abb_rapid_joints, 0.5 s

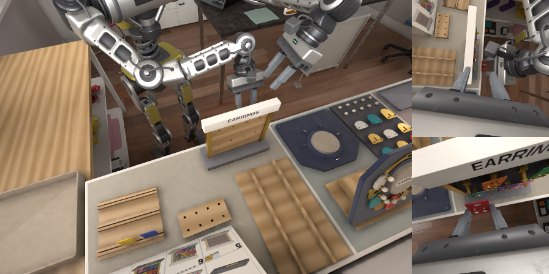R joints 64 -9 -66 68 29 -101 83, 521 67 980, 39 -15 -91, -36 -93 0, 41. L joints 91 9 -67 31 101 -106 -92, 569 86 1125, -24 -44 -87, -88 48 0, 45. Torso joints 482. Base. Camera 786 -333 1491, -43 34 -83, 65 76 -3
T_ROB_R: MoveAbsJ [64.0,-9.2,-66.1,67.6,29.5,-101.3,82.5], vmax, fine, tool0;
T_ROB_R: g_MoveTo 41.5;
T_ROB_L: MoveAbsJ [91.2,9.3,-66.5,30.5,100.7,-105.8,-91.8], vmax, fine, tool0;
T_ROB_L: g_MoveTo 44.6;
Set_torso [481.7];
Set_base [0.0,0.0,0.0];

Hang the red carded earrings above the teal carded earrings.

T_ROB_R: MoveAbsJ [65.4,-11.6,-66.1,63.2,29.0,-99.7,81.6], vmax, fine, tool0;
T_ROB_R: g_MoveTo 39.5;
Set_base [0.1,0.1,0.0];
